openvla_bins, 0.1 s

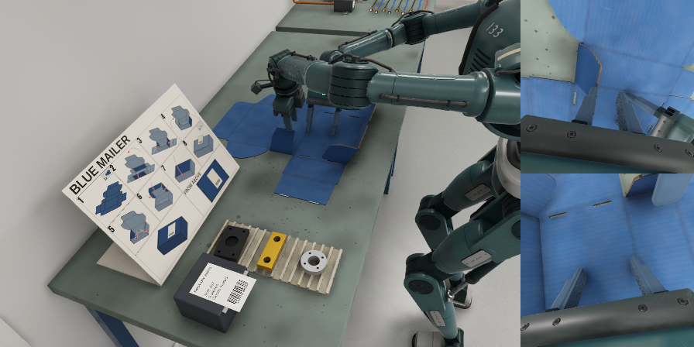R 190 -137 1249, -13 97 20, -91 -19 36, 69. L 93 -152 1184, 17 61 78, 38 -76 52, 30. Base. Camera 773, -11 -74 -67

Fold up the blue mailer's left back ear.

128 128 128 128 128 128 162 132 134 114 126 128 129 69 128 128 128
